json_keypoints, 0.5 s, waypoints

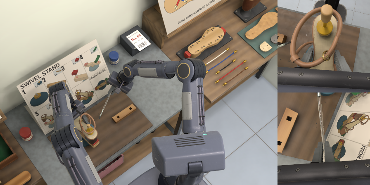R 595 -195 907, 24 36 -90, 79 46 40, 4. L 522 25 927, -50 -8 -86, -16 99 0, 51. Base. Camera -161 325 2590, 35 -32 -88, -62 -78 4
{"right": {"points": [566.0, -237.9, 1015.5, 585.6, -200.1, 902.6, 604.6, -189.0, 912.2]}, "left": {"points": [581.9, 34.5, 1031.1, 516.9, 59.6, 927.2, 528.0, -10.0, 927.3]}, "base": [0.0, 0.0, 0.000]}

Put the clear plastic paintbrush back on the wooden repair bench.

{"right": {"points": [588.1, -243.4, 1034.7, 584.8, -219.3, 916.7, 601.2, -208.5, 920.2]}, "left": {"points": [581.8, 34.6, 1029.5, 518.3, 51.1, 925.6, 526.8, -1.6, 925.7]}, "base": [0.1, 0.0, 0.000]}
